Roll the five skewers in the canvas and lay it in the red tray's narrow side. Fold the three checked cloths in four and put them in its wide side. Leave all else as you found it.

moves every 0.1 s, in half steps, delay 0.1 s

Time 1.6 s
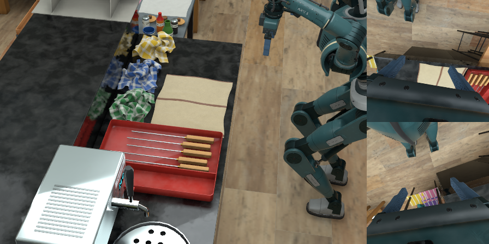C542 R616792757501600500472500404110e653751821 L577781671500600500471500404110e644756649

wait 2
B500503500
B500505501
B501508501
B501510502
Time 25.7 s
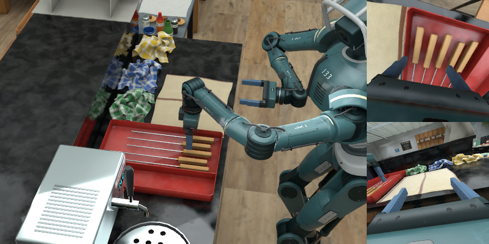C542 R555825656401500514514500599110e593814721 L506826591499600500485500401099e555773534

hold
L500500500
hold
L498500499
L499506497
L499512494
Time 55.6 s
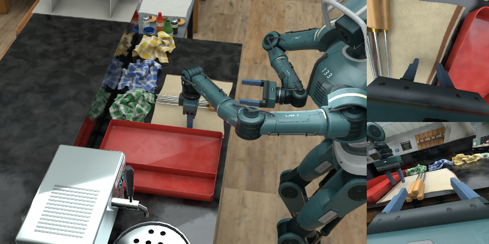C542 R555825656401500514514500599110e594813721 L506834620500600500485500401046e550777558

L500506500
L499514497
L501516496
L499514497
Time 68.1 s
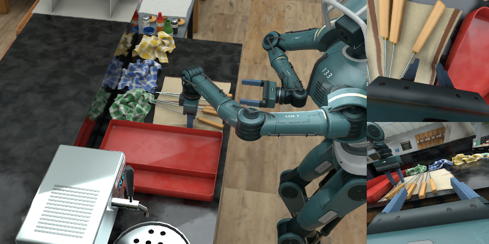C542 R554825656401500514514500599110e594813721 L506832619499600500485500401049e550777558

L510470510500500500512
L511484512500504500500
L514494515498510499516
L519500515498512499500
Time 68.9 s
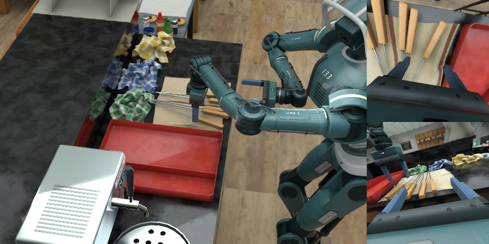C542 R555825656401500514514500599110e593814721 L514826626499600500474500404090e550773560

L535502526500512500516
L539500529500512500500
L539500529500510500500
L525500517500506500500
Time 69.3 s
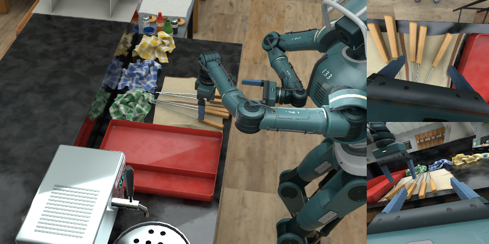C542 R555825656401500514514500599110e593814721 L522826632499600500465500406110e550774562

L508500506
hold
hold
L500508500
L498516499
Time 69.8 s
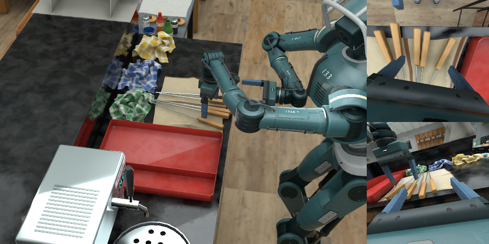C542 R555825656401500514514500599110e593814721 L524826634499600500464500407110e550774563

L498522496
L498526496
L499526497
L499524497
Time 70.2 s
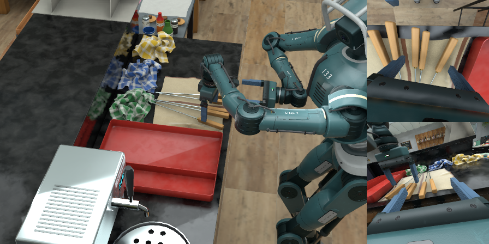C542 R555825656401500514514500599110e593814721 L523831633499600500464500407110e550776563

L499522497
L499518497
L500510500
hold
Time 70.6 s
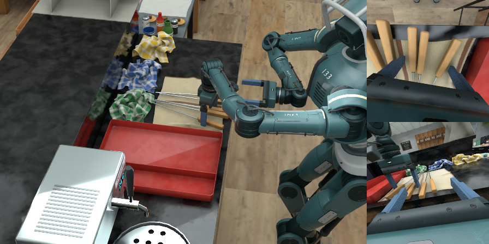C542 R555825656401500514514500599110e593814721 L523836632499600500464500407110e550779562

hold
L500500500
L500500500500500500495
hold
L500500500500500500495
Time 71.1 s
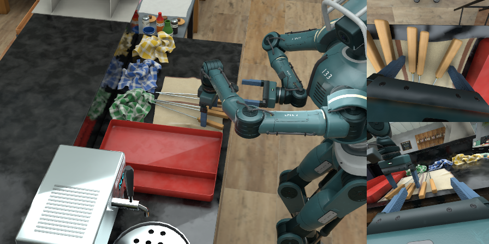C542 R555825656401500514514500599110e593814721 L523836633499600500464500407105e550779562

hold
L499500502500500500495
hold
L502500501500500500495
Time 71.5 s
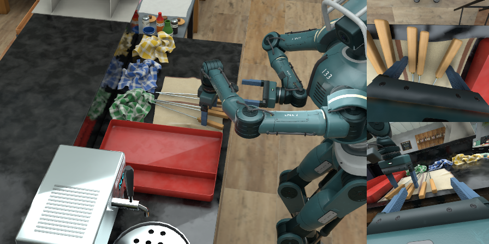C542 R555825656401500514514500599110e593814721 L523836633499600500464500407095e550779562

hold
hold
L500500500500500500495
hold
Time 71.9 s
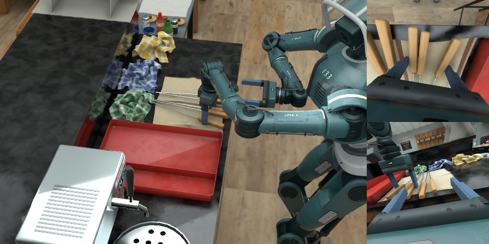C542 R555825656401500514514500599110e593814721 L523836633499600500464500407090e550779562

L499500502500500500495
hold
hold
L500500500500500500495
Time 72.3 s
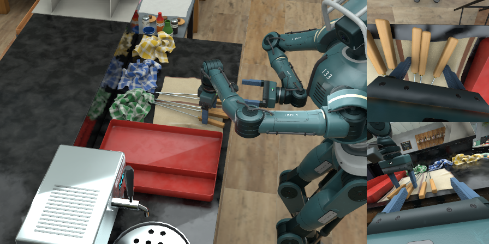C542 R555825656401500514514500599110e593814721 L523836633499600500464500407080e550779563

L502500501
L502500501500500500495
hold
L500500500500500500495
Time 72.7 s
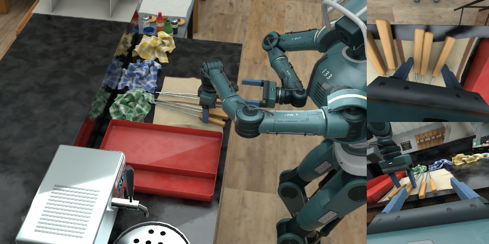C542 R555825656401500514514500599110e593814721 L523836633499600500464500407070e550779563

hold
L499500502500500500495
hold
L502500501500500500494
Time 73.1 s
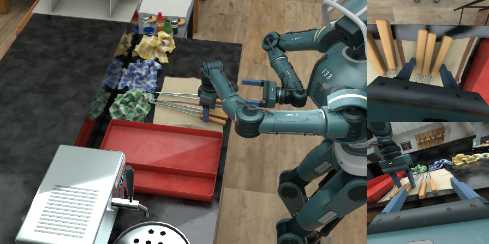C542 R555825656401500514514500599110e593814721 L523836633499600500464500407060e550779563

hold
L500500500
L498500499500500500495
hold
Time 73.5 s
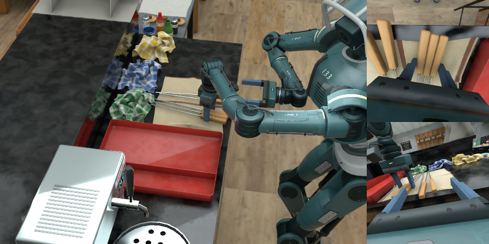C542 R555825656401500514514500599110e593814721 L523836633499600500464500407054e550779563

L500500500500500500495
hold
L500500500500500500495
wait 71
L502496501
L506492502
L511492505500492500500
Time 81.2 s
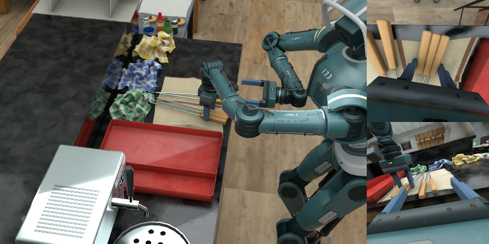C542 R555825656401500514514500599110e593814721 L524836633499600500464500407052e550779563

L514496507500484500500
L518498512500480500500
L522500515500480500500
L519500515500480500500
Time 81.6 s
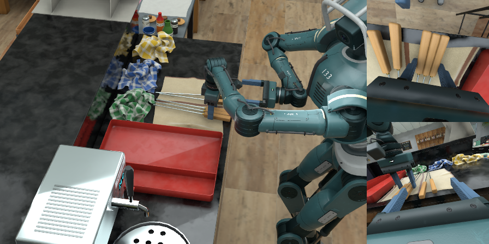C542 R555825656401500514514500599110e593814721 L527835636499600500475500403052e550779564

L515500517500482500500
L509500518500490500500e500492517
L505500518
L504498519
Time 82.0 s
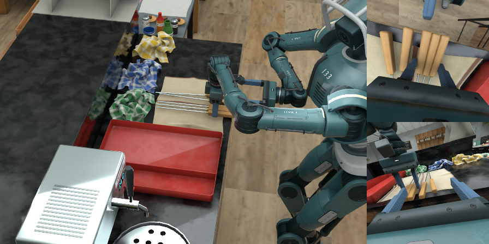C542 R555825656401500514514500599110e593814721 L530835639499600500485500401052e550778567

L504500519
L502500518
L503500517
L504500512
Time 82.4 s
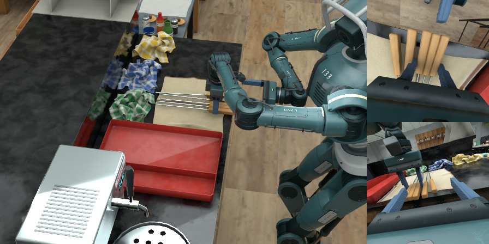C542 R555825656401500514514500599110e593814721 L530835644499600500485500401052e550778571

L502500508
L499502504
L499504502
hold
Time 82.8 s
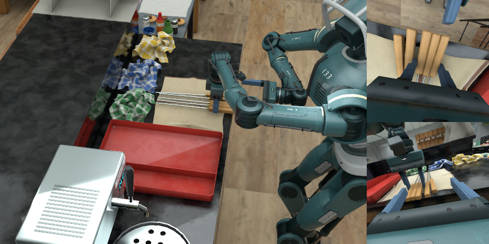C542 R555825656401500514514500599110e593814721 L531836645499600500485500401052e551778573

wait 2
L502500501
L502500501500500500518
L501500503
hold
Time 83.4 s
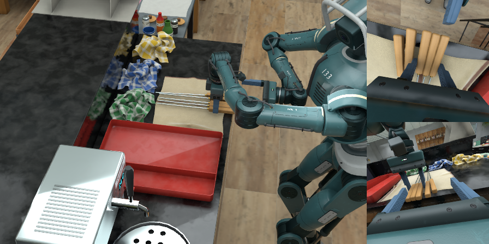C542 R555825656401500514514500599110e593814721 L531836645499600500485500401052e551779573

hold
hold
hold
hold
L500482500
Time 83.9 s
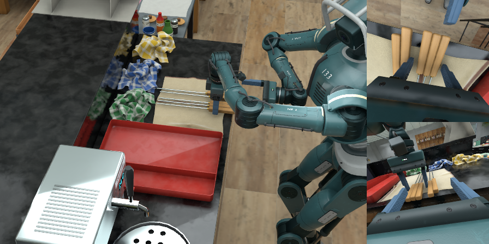C542 R555825656401500514514500599110e593814721 L531836646499600500485500401070e551779573

L500464500
L500464500
L502476501
L502488508
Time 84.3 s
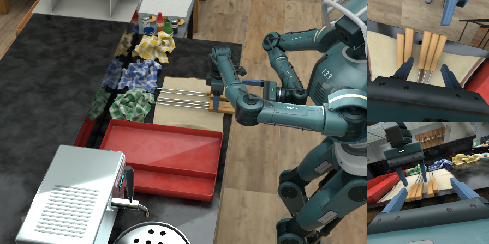C542 R555825656401500514514500599110e593814721 L531830646499600500485500401070e551776573

L500496517
L501500530
L502500543
L502500554
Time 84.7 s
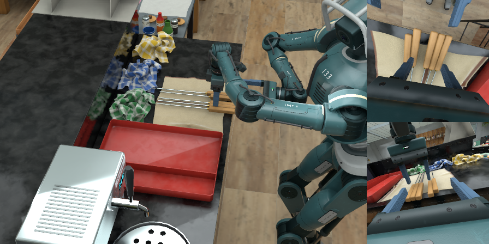C542 R555825656401500514514500599110e593814721 L531829651499600500485500401070e551775577

L501500556
L502500536
L501500513
hold
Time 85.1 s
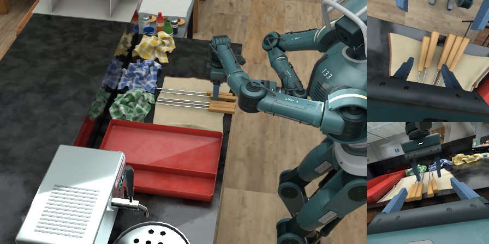C542 R555825656401500514514500599110e593814721 L531829660500600499485499401070e554776588

hold
L499504504500500500495
L502508508
L502510508
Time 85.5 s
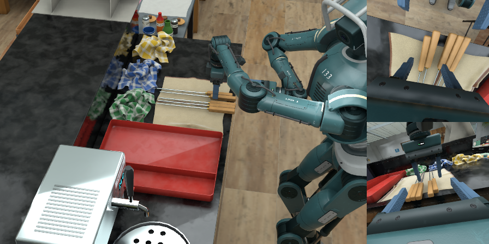C542 R555825656401500514514500599110e593814721 L531829660500600500485500401066e554776589

L501512506502500501495
L501512503e500498500
L500512500500500500495
L500512500
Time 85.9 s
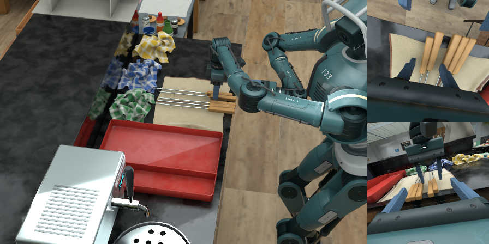C542 R555825656401500514514500599110e593814721 L531832662499600500485500401056e555777590

L500516500500500500495
L500516500
L500516500500500500495
hold
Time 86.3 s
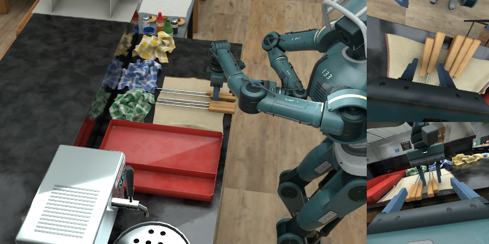C542 R555825656401500514514500599110e593814721 L531835662499600500485500401046e555778590

hold
hold
L500500500500500500495
hold
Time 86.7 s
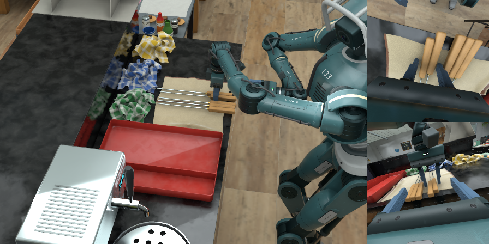C542 R555825656401500514514500599110e593814721 L531836662499600500485500401041e555779590

L500500500500500500495
hold
L500500500500500500495
hold
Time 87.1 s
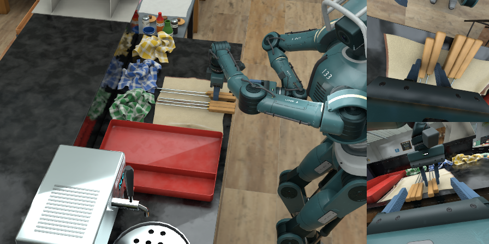C542 R555825656401500514514500599110e593814721 L531836662499600500485500401035e555779590

L500500500500500500495
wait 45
L500488500
L503474499
L504470498
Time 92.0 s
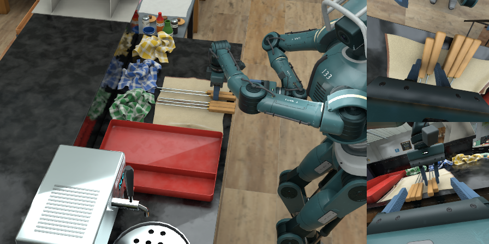C542 R555825656401500514514500599110e593814721 L531834662499600500485500401034e555778590

L503476495
L502482494
L501486491
L503494485
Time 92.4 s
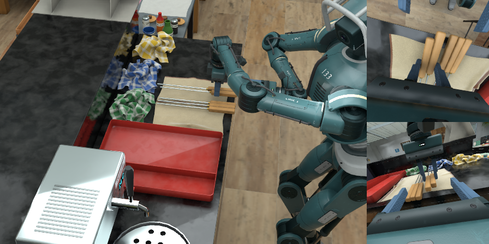C542 R555825656401500514514500599110e593814721 L532829660499600500485500401034e554776589

L500498478
L498500467
L498500460
L498500457
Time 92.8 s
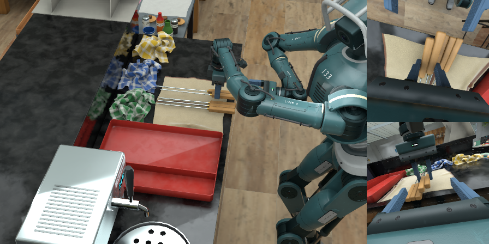C542 R555825656401500514514500599110e593814721 L532829655499600500485500401034e553775583

L496500459
L497500469e494496469
L499500477e496490481
L499502487e498496489
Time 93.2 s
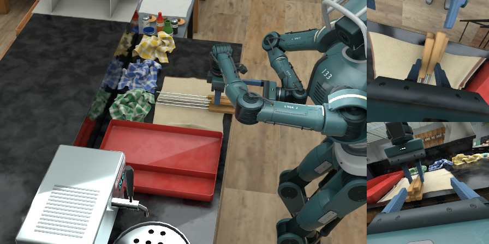C542 R555825656401500514514500599110e593814721 L531829647499600500485500401034e551775575

L499506494
L498510499
L500514500
hold
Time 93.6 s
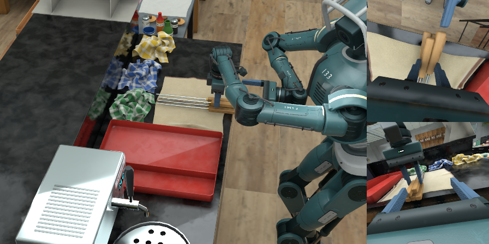C542 R555825656401500514514500599110e593814721 L531831646499600500485500401034e551776573

hold
hold
L500500500
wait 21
R497502469501500496489e497530472
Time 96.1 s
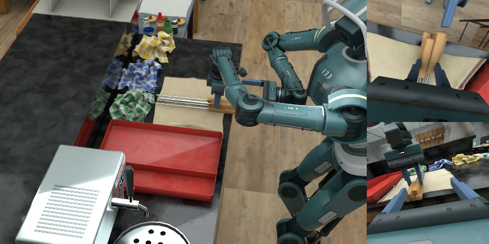C542 R555825656401500514514500599110e593814721 L531831646499600500485500401034e551776573

R494502438500500493478e498558443
R493502428498500492500e502564433
R494504431498500492483e511560435
R493504435498500492500e517558436
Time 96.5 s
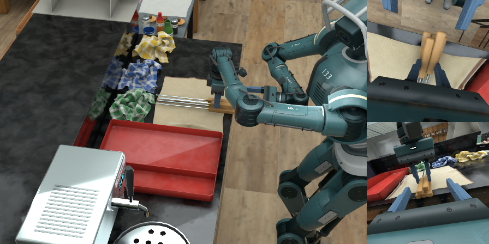C542 R554825647401504515515500599091e593823711 L531831646499600500485500401034e551776573

R493504439500498490488e521554437
R492504444500498490500e519546440
R493504447498500492486e516536441
R494504452498500492500e518530445
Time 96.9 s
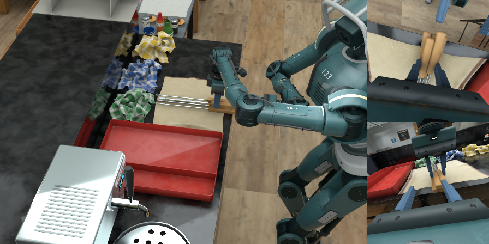C542 R552826632402512514514499599068e598835697 L531831646499600500485500401034e551776573

R493506457498498492486e522528450
R494506462498498492500e524526454
R495506465498500492496e525524456
R491506470e524520461
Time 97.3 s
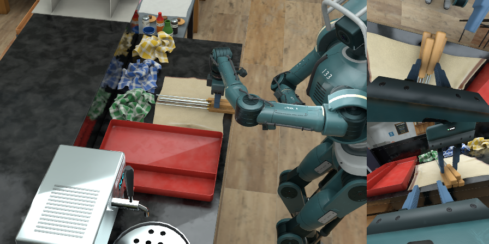C542 R551827622403519514514499599045e602842685 L531831646499600500485500401034e551776573

R485504475498500499497e521516469
R477504480e509506477
R469506481
R460506485
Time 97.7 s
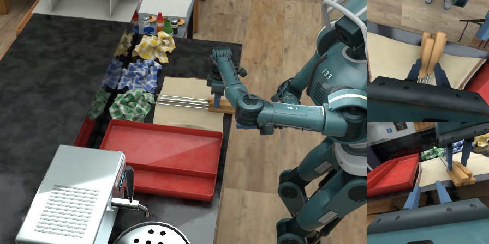C542 R548828616403521514515500599040e606845678 L531831646499600500485500401034e551776573

R455506489500498500495
R454508493
R456508497
R472504498500500500500
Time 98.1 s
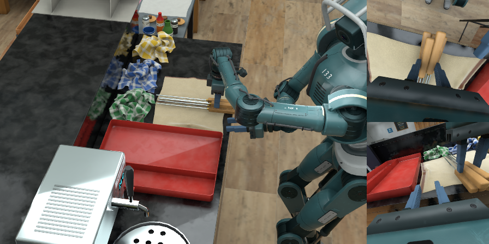C542 R538830613403521514514500599035e603843676 L531831646499600500485500401034e551776573

hold
hold
R502500501
hold
hold
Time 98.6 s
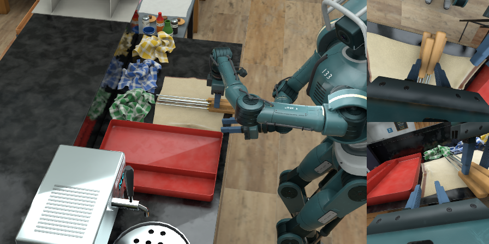C542 R535830613403521514514500599035e602842676 L531831646499600500485500401034e551776573

hold
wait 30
R491504499
R482508498
R479510498
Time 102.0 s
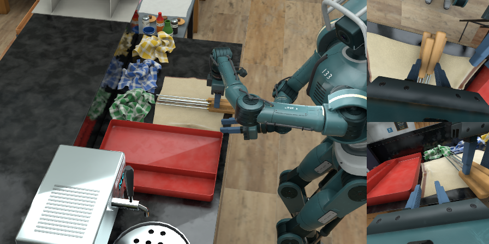C542 R533831613403521514514500599035e602842676 L531831646499600500485500401034e551776573

R482508498
R488508499
R493508500
R496508499
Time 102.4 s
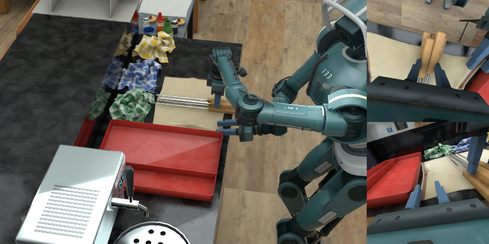C542 R530833613403521514514500599035e601841675 L531831646499600500485500401034e551776573

R498508499
R500508500
R500506500
R500504500
